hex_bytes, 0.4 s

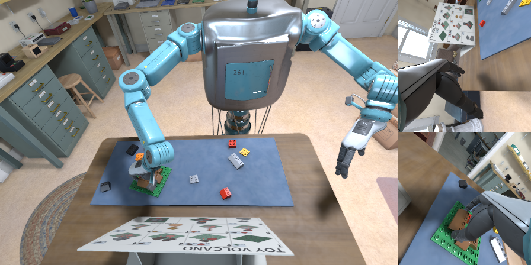R -261 645 356, 0 100 0, -95 0 32, 39, tips 16 11 124, 15 84 125, 7 45 63. L 420 529 328, 20 94 -28, 81 0 58, 96, tips 15 12 123, 21 -106 124, 4 -106 125. Base. Camera 685, -6 73 68, 100 9 0

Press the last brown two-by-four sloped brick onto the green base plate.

8057EF827800800800C21800800800800800800800800800800800800800800800000800800800800800800800800800800800800
